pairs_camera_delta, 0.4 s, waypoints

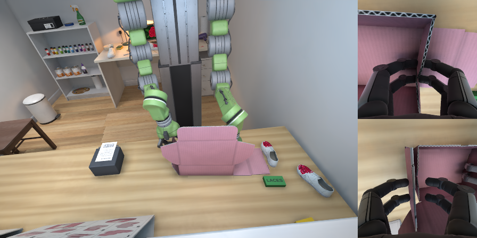R -11 125 751, 29 74 60, 96 -19 -23, 29, tips 18 -22 130, 18 23 131, -18 23 130, -18 -23 130. L 227 184 784, 9 77 64, 100 -5 -9, 0, tips 19 9 130, 18 -6 130, -18 -7 129, -18 8 130. Base. Camera 683, -9 -76 -64

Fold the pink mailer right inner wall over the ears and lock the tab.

R: position x=-84 y=-16 z=-8 rotation rx=-0.5 ry=+8.0 rz=-9.5 grip=+1 thumb thumb_x=+1 thumb_y=+0 thumb_z=+1 index index_x=+0 index_y=+0 index_z=+0 middle middle_x=+0 middle_y=+0 middle_z=+1 ring ring_x=+0 ring_y=-1 ring_z=+0 | L: position x=-1 y=-1 z=+2 rotation rx=+1.1 ry=-0.1 rz=+0.1 thumb thumb_x=+0 thumb_y=-5 thumb_z=-2 index index_x=+0 index_y=+6 index_z=-3 middle middle_x=+0 middle_y=+8 middle_z=-3 ring ring_x=+0 ring_y=-10 ring_z=-4 | base forward=-1 left=+0 turn_left=+0.0
